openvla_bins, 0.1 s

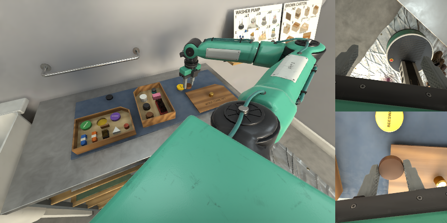R 120 -158 739, 2 64 77, 81 -46 36, 42. L -513 189 137, 1 64 77, 64 -59 49, 110. Base. Head -50 50. Camera 566, -1 -64 -77

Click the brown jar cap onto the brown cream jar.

113 137 120 128 128 128 68 128 128 128 128 128 128 255 128 128 128 128 128
